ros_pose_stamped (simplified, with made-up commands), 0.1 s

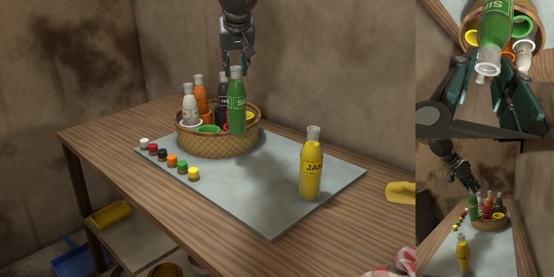R 870 -106 309, 41 40 -82, -71 71 0, 30. Camera 142 -732 581, 62 64 -45, 69 -72 -6
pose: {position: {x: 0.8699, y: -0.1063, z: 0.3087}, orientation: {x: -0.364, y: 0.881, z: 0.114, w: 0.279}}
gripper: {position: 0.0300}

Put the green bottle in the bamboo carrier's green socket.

pose: {position: {x: 0.8684, y: -0.0517, z: 0.3141}, orientation: {x: -0.364, y: 0.881, z: 0.114, w: 0.279}}
gripper: {position: 0.0202}
